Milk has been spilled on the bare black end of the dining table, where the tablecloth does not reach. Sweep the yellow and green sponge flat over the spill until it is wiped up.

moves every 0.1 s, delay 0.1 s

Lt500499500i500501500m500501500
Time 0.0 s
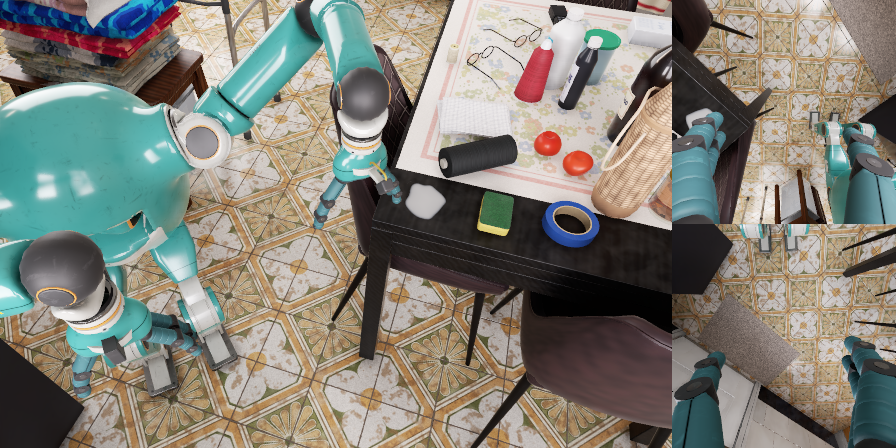C551 R433658314500600500590500545126t500425646i512574647m488574647e360613311 L509661388500600501411501455126t500575645i512426647m488426647e493610460

L508501503500499500500t500495500i500505500m500505500
L520503509500496500500i500505500m500505500
L532505515499493499500t500495500i500505500m500505500
L542506518499490499500t500496500i500504500m500504500
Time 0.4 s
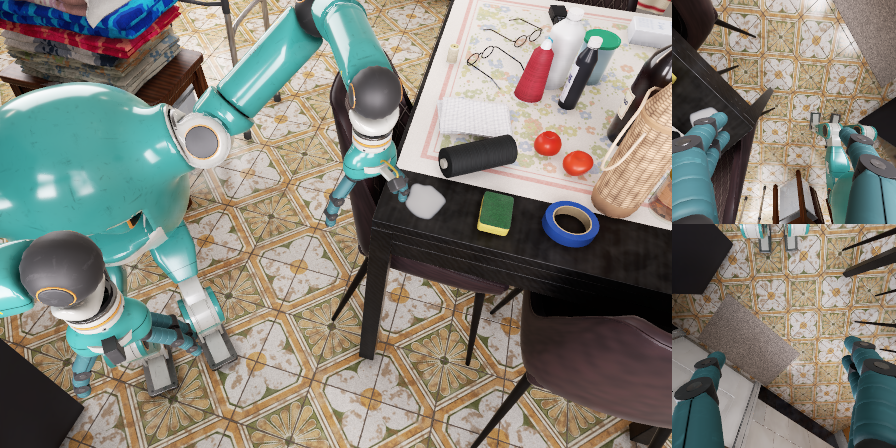C551 R433658314500600500590500545126t500425646i512574647m488574647e360613311 L515662391500600500413500451122t500570646i512431647m488431647e493610461

L546508520500487499500t500498501i500502501m500502501
L548510521500485499500t500489503i500509502m500509502
L547511521499484499500t500498501i500502501m500502501
L547511522499483498500t500490502i500509501m500509501
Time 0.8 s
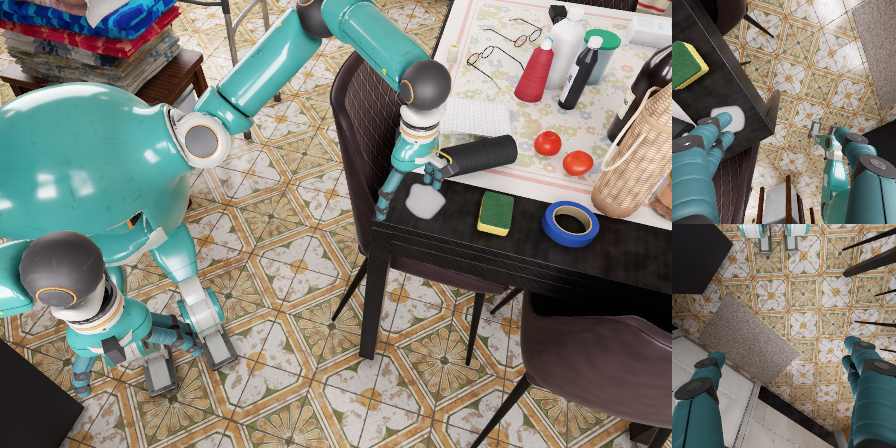C551 R433659314500600500590500545126t500425646i512574647m488574647e360613311 L535665400501600499424500435109t500563648i512437648m488437648e493611462

L547512521500483498500t500504498i500496499m500496499
L546513521500483498500t500496500i500502500m500502500
L546515520499483498500t500506497i500495498m500495498
L546516520499483498500t500504498
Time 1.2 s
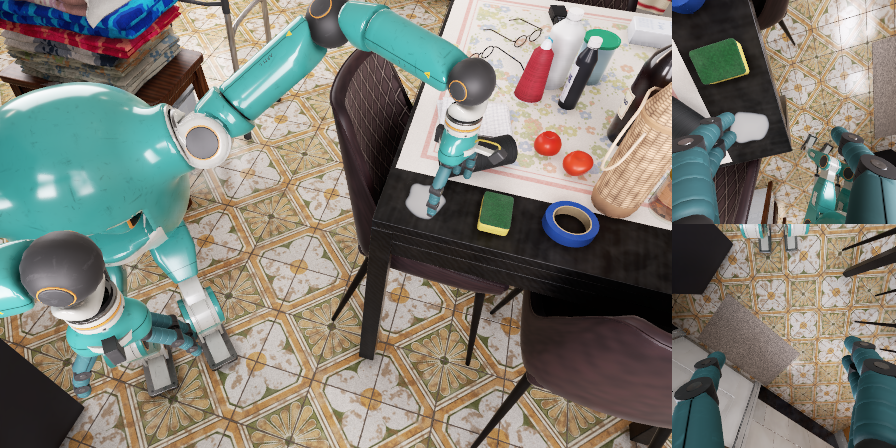C551 R433659314500600500590500545126t500425646i512574647m488574647e360613311 L555671409503600499444500417106t500561647i512438648m488438648e497615460

L544518520499485499500
L543519520499487499500
L539519518500489499500t500501500
L534519515500492499500
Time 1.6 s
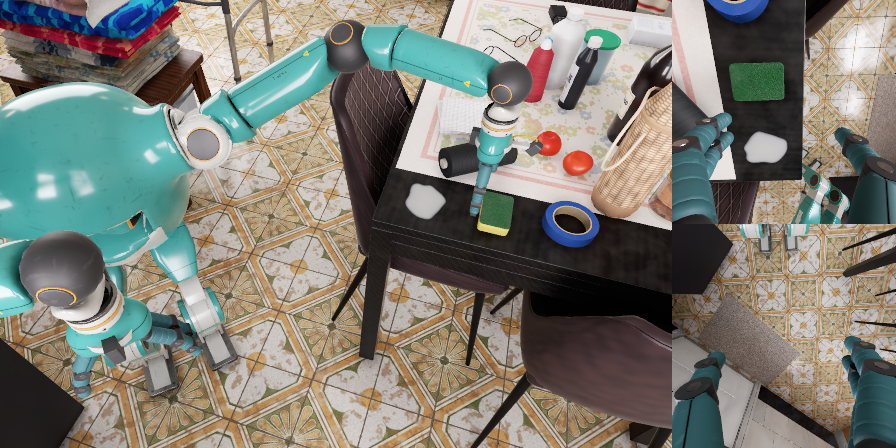C551 R433658314500600500590500545126t500425646i512574647m488574647e360613311 L575679417504600498463499407114t500566645i512435647m488435647e505624454

L527518512500495499500
L520516509
L514512506
L509509504
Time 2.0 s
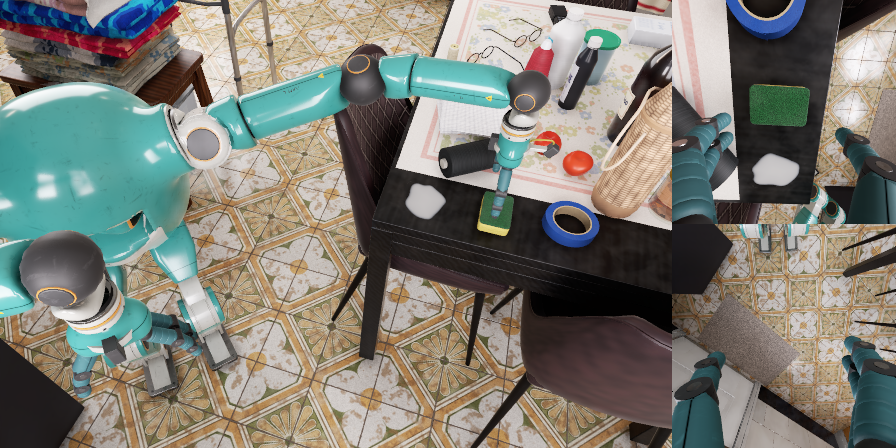C551 R433658314500600500590500545126t500425646i512574647m488574647e360613311 L585686422504600498469499405114t500567645i512435646m488435646e512638448

L505505502
hold
hold
L500502500t500499500i500501500m500501500
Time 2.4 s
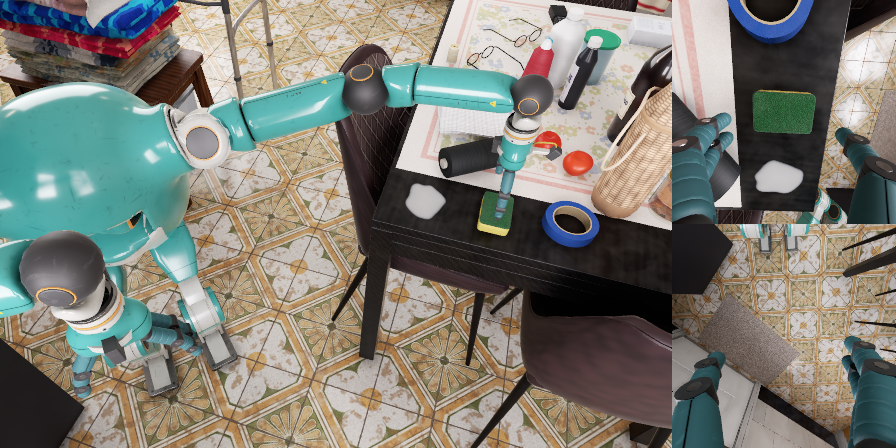C551 R433658314500600500590500544126t500425646i512574647m488574647e360613311 L587688423505600498468500405114t500567645i512435646m488435646e514641445

L502513501t500497501i500502501m500502501
L505525502t500493501i500505501m500505501
L504530502t500498500i500502500m500502500
L503528501t500496501i500504501m500504501
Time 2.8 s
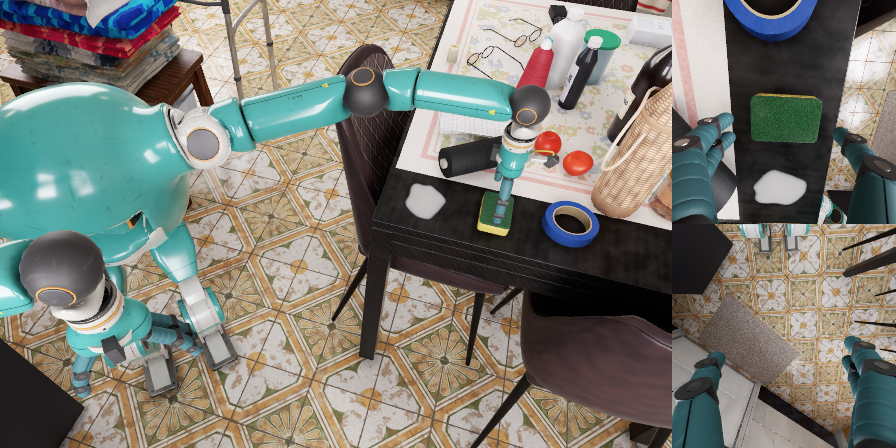C551 R433658314500600500590500545126t500425646i512574647m488574647e360613311 L589695423505600498468500405107t500562646i512438647m488438647e514643445

L502523500t500496499i500505499m500505499
L501518499t500491499i500510499m500510499
L500510500t500492499i500510499m500510499
Lt500493500i500505500m500505500
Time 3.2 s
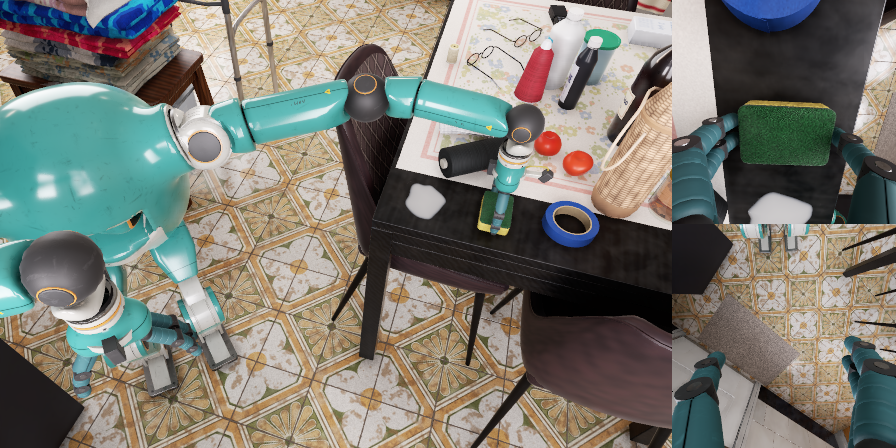C551 R433659314500600500590500545126t500425646i512574647m488574647e360613311 L589705423505600498468499405093t500556645i512446646m488446646e515646446

Lt500502501
Lt500497501i500506501m500506501
Lt500491501i500510501m500510501
Lt500488500i500511500m500511500
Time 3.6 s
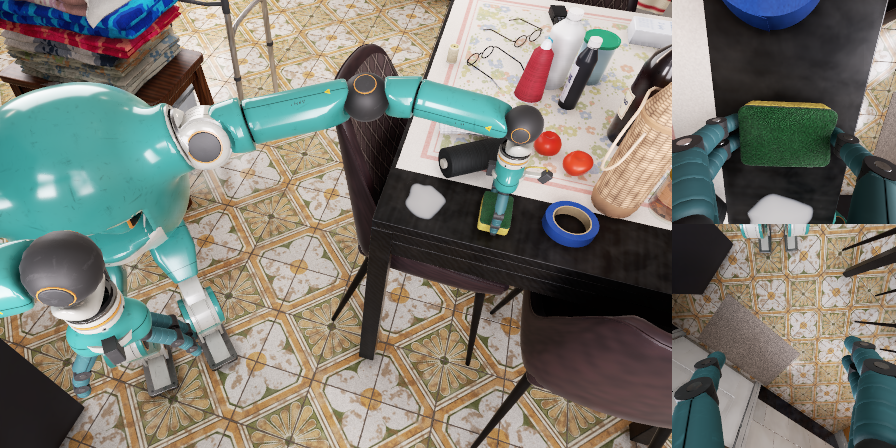C551 R433658314500600500590500544126t500425646i512574647m488574647e360613311 L589705423505600498468500405088t500555646i512450647m488450647e515646446

Lt500488500i500510500m500510500
Li500509499m500509499
Lt500493500i500507500m500506500
Lt500495500i500505500
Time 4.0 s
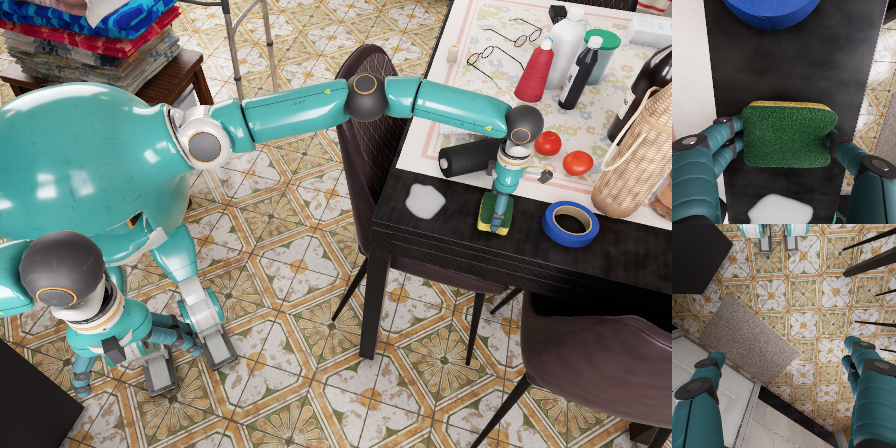C551 R433658314500600500590500545126t500425646i512574647m488574647e360613311 L589705423505600498468500405075t500549646i512457647m488457647e515646446

L499500500t500496500
L489500500500501499500t500497500i500503500m500503500
L477501502
L465501503501499500500t500498500m500502500e479443510
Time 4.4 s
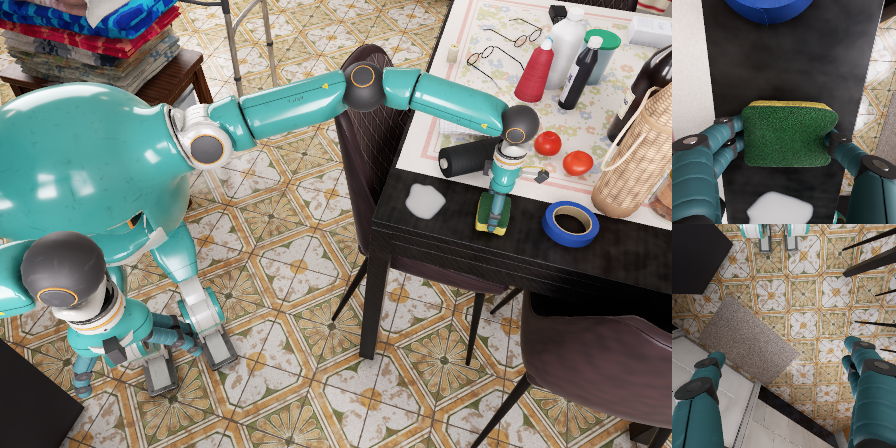C551 R433659314500600500590500545126t500425646i512574647m488574647e360613311 L586705424506600498468500405075t500550646i512457647m488457647e513642449

L459501504500497500500i500502500e476447508
L460501506500495501500t500498500e476457507
L462501507500495501500e479467506
L464501506500495501500
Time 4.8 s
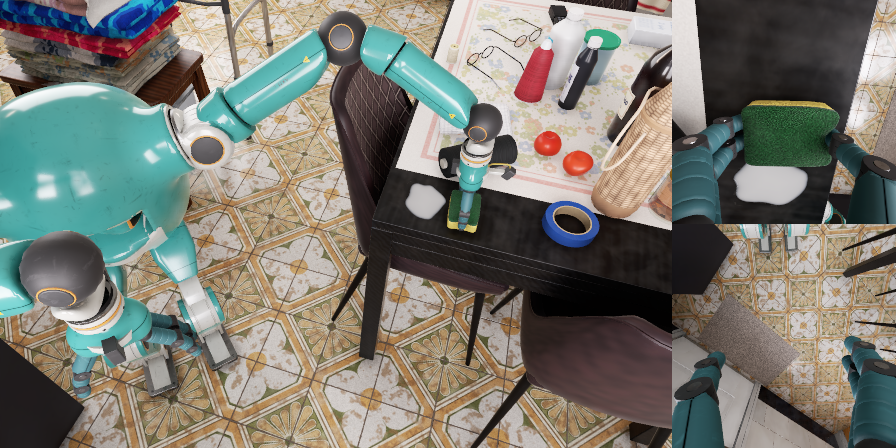C551 R433658314500600500590500544126t500425646i512574647m488574647e360613311 L569705427506600499474500404078t500551645i512456647m488456647e503619452

L466501506500494501500
L467501507500492501500
L468501509500491500500m500502500
L470501513500490500500t500497500
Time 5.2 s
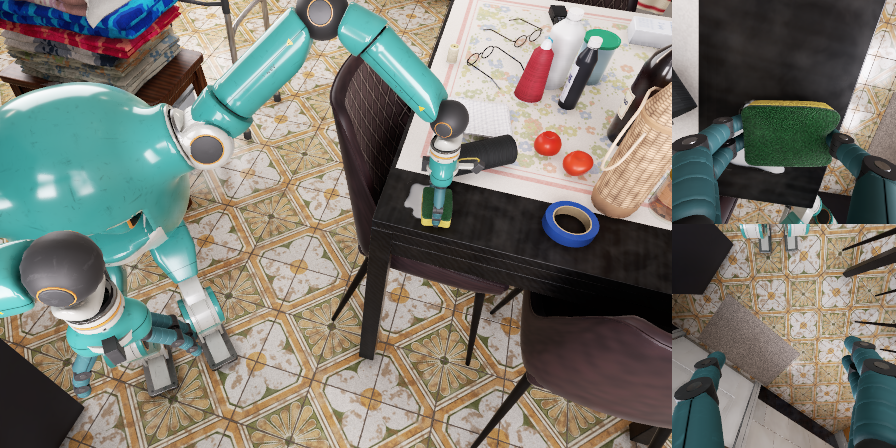C551 R433659314500600500590500545126t500425646i512574647m488574647e360613311 L554705430506600499484500401078t500552645i512456647m488456647e494607454

L473500517500489501500
L482500519500489501500
L492500520501490500500
L503500521501491500500
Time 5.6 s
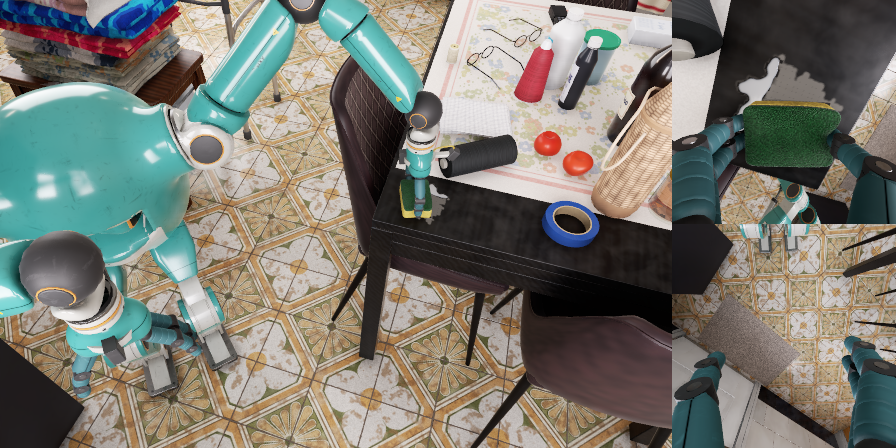C551 R433658314500600500590500544126t500425646i512574647m488574647e360613311 L544705437506600499501499400079t500553645i512456647m488456647e486600455

L511501519500492501500
L517501512500493501500
L520501503500494500500
L522500492500495500500
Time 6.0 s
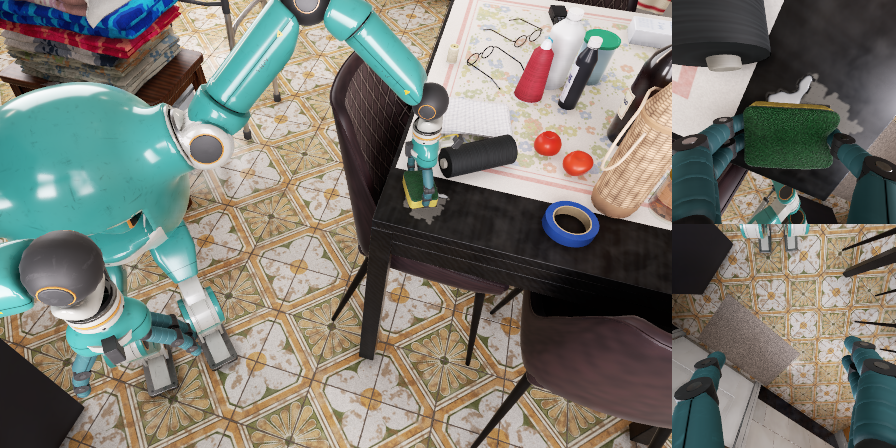C551 R433658314500600500590500545126t500425646i512574647m488574647e360613311 L549705444505600500513500401079t500553645i512456647m488456647e487602456

L523500482
L522501476501501500500
L521501474500504499500
L523501477500508499500
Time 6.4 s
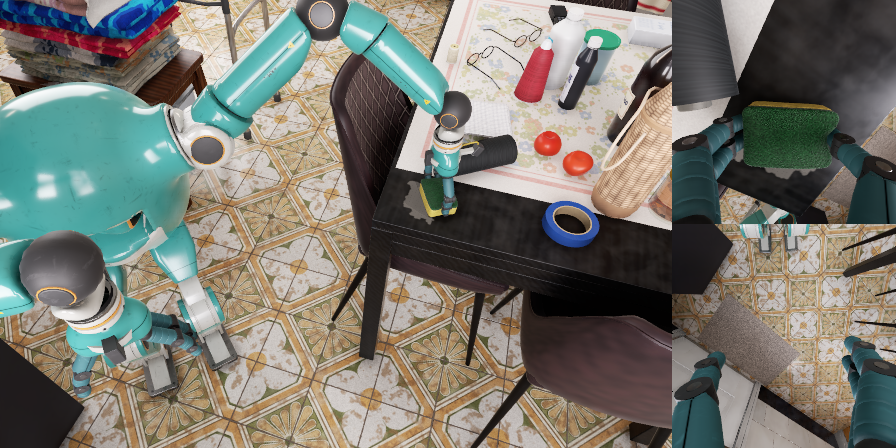C551 R433658314500600500590500545126t500425646i512574647m488574647e360613311 L559705436505600501514500401079t500552645i512456647m488456647e494607453

L527501481500512500500
L531501485500514500500
L534500489500516500500
L534500491500516500500
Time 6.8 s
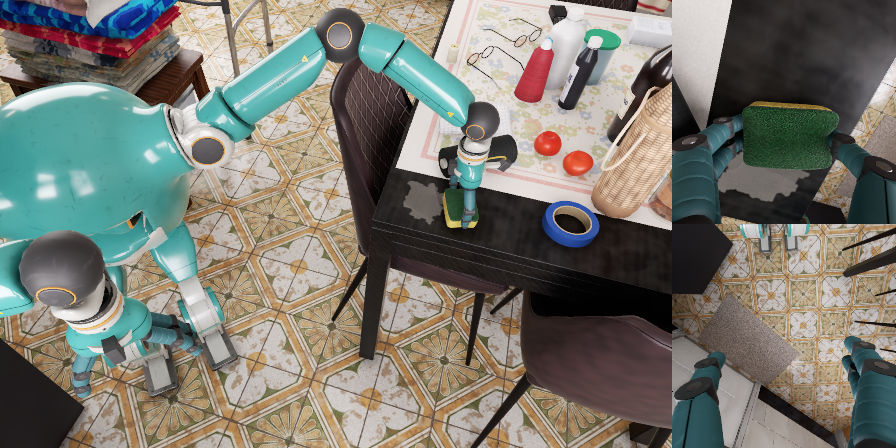C551 R433658314500600500590500545126t500425646i512574647m488574647e360613311 L571705428505600500496500400079t500552645i512456647m488456647e502617452

L533501493500515499500
L529500495500513499500
L524499497500510499500
L519499498500507499500
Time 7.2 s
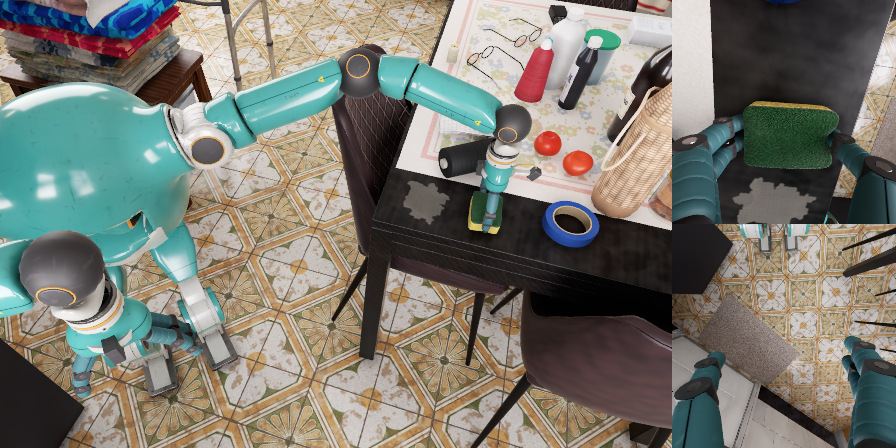C551 R433658314500600500590500545126t500425646i512574647m488574647e360613311 L585705424505600498474500403079t500552645i512456647m488456647e511636450

L513500498500505500500
hold
hold
hold
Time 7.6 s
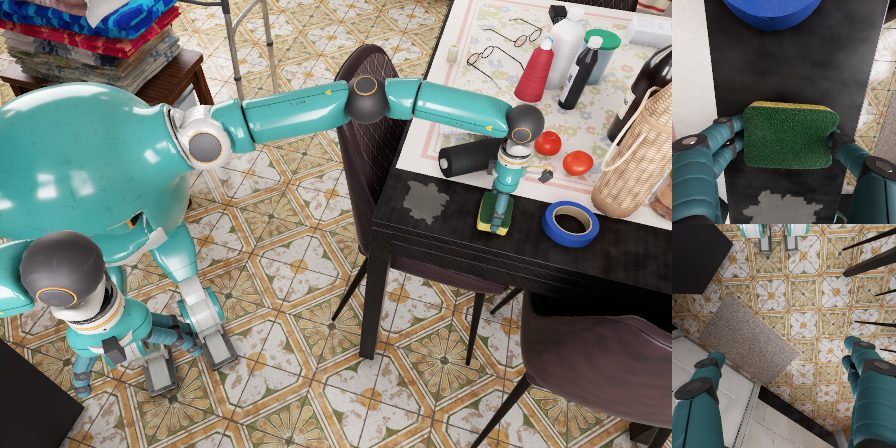C551 R433659314500600500590500545126t500425646i512574647m488574647e360613311 L589705423505600498468499405079t500552645i512456647m488456647e515647446

hold
L501501500i500502500
Lt500499501i500498500m500498500
Lt500504501i500491500m500491500
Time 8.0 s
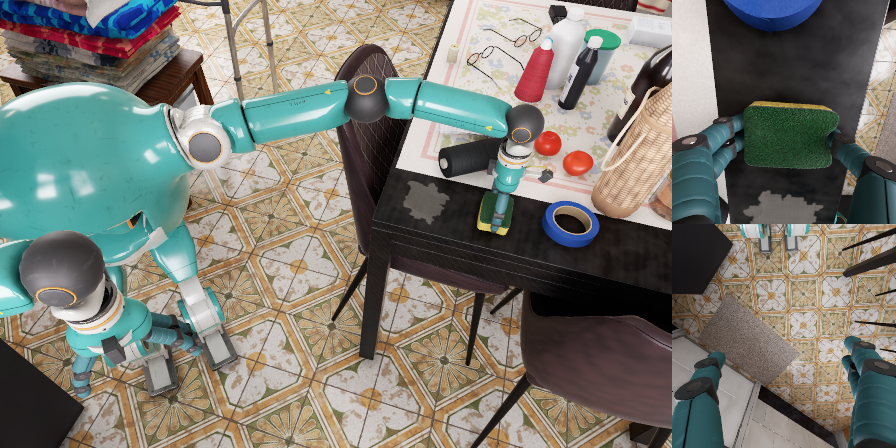C551 R433658314500600500590500544126t500425646i512574647m488574647e360613311 L589705423505600498468500405080t500553645i512456647m488456647e515647446

Lt500506501i500487500m500487500
Lt500505500i500489499m500489499
hold
Li500497500
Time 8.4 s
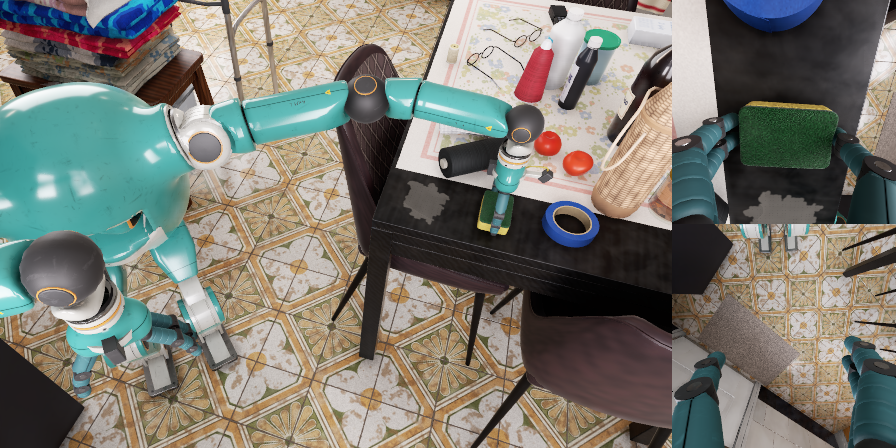C551 R433659314500600500590500545126t500425646i512574647m488574647e360613311 L589705423505600498468500405099t500559646i512443647m488443647e515647446

Li500499500m500499500
hold
hold
L500498500t500503500i500497500m500497500
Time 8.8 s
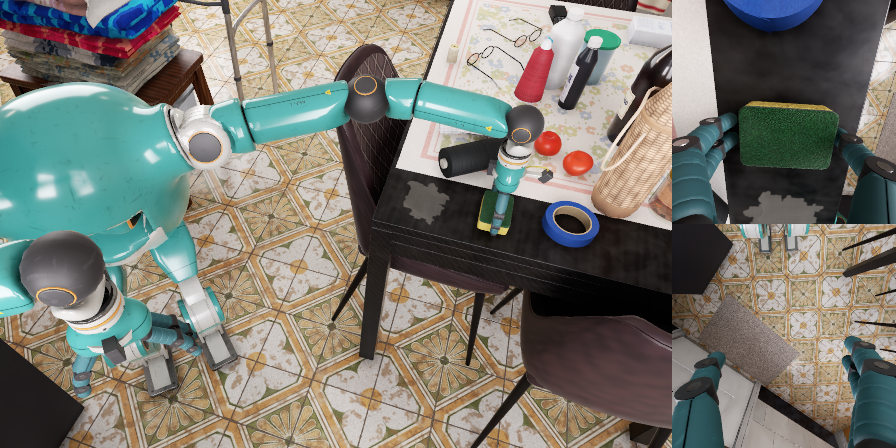C551 R433658314500600500590500545126t500425646i512574647m488574647e360613311 L589705423505600498468500405101t500560646i512441647m488441646e515647446

L499489500t500507500i500493500m500493500
L498478500m500494500
L495467500
L493460500
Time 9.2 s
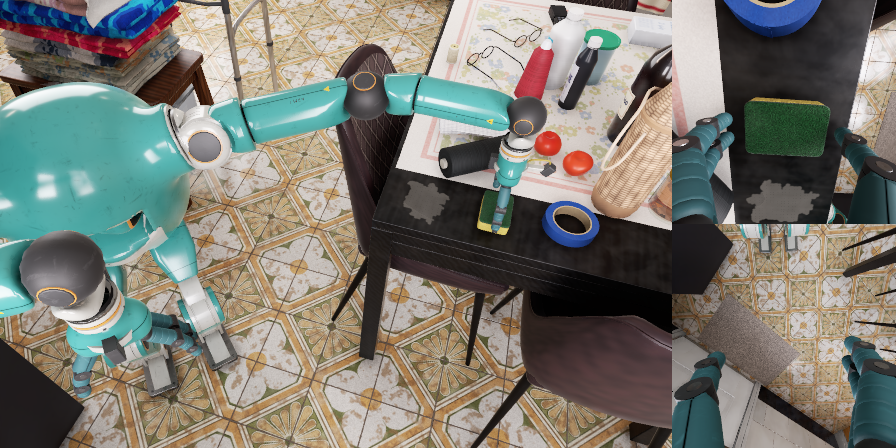C551 R433658314500600500590500545126t500425646i512574647m488574647e360613311 L589698424505600498468500405114t500566646i512435647m488435647e514645446

L491460500
L490463500
L489468500
L490474500
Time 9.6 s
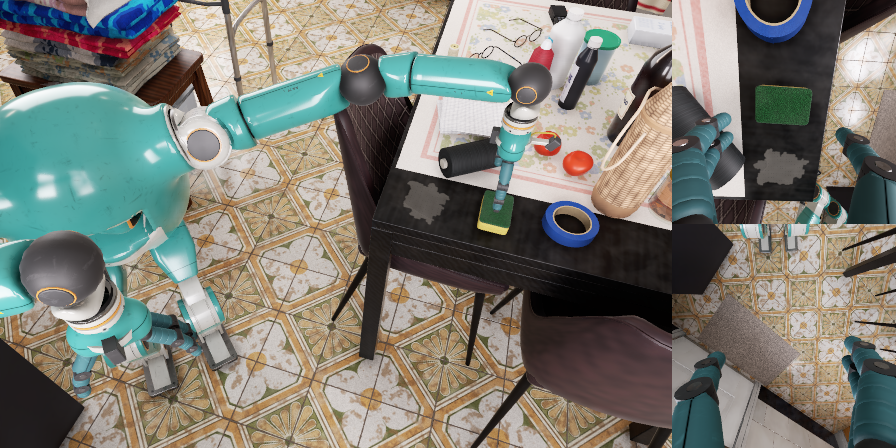C551 R433658314500600500590500544126t500425646i512574647m488574647e360613311 L585681424505600498468500405115t500567645i512435647m488435647e512638448

L492481500
L494487500
L496494501
hold
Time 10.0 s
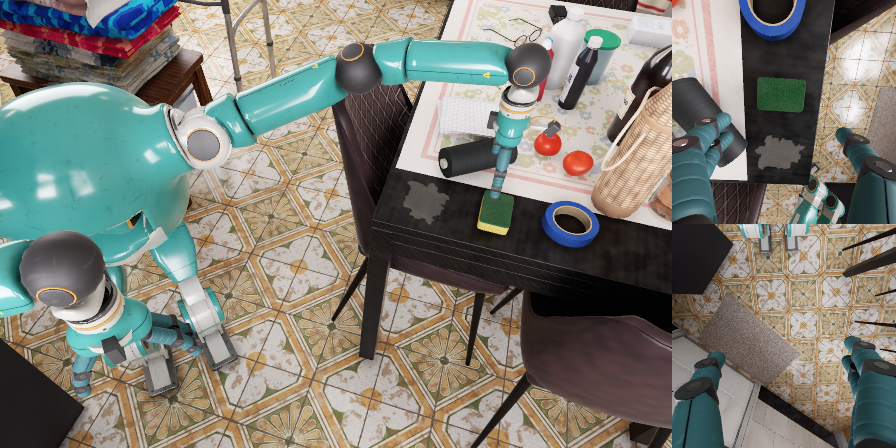C551 R433659314500600500590500545126t500425646i512574647m488574647e360613311 L582674424505600498468500405115t500567645i512435647m488435647e510633450

hold
hold
hold
L500500500500501500500
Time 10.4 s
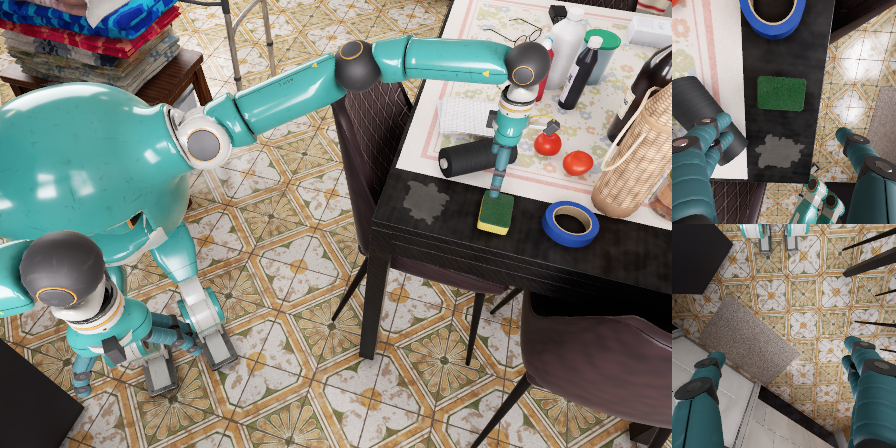C551 R433659314500600500590500545126t500425646i512574647m488574647e360613311 L581674424505600498468500405115t500567645i512435647m488435647e510632450

hold
hold
hold
hold
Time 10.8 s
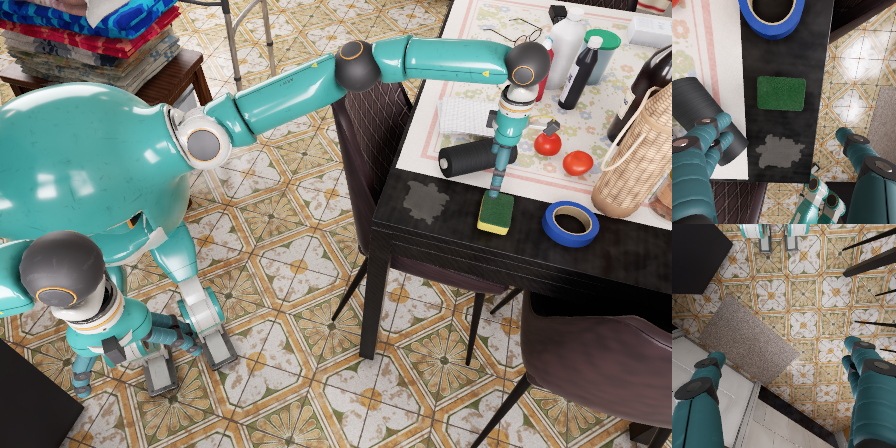C551 R433658314500600500590500545126t500425646i512574647m488574647e360613311 L581674424505600498468500405115t500567645i512435647m488435647e510632450

hold
hold
hold
hold
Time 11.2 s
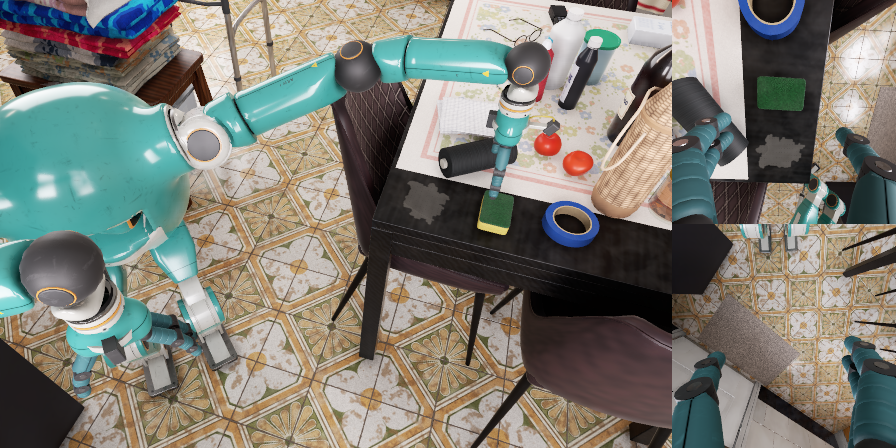C551 R433658314500600500590500544126t500425646i512574647m488574647e360613311 L581674424505600498468500405115t500567645i512435647m488435647e510632450

hold
hold
hold
hold
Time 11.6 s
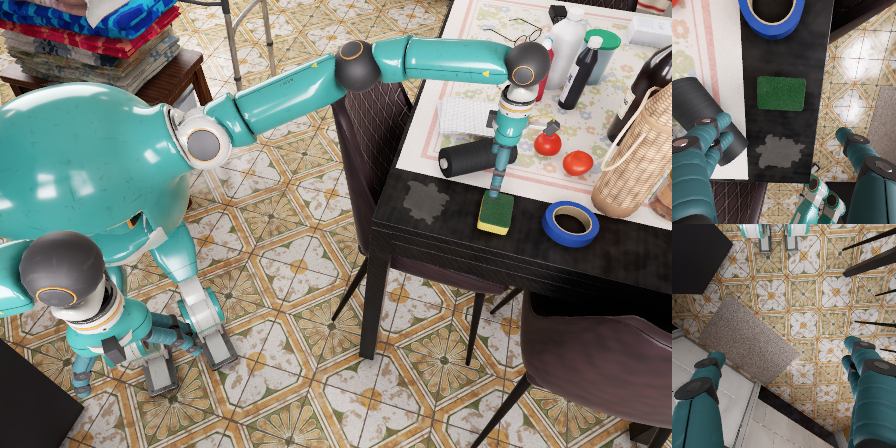C551 R433658314500600500590500544126t500425646i512574647m488574647e360613311 L581674424505600498468500405115t500567645i512435647m488435647e510632450

done
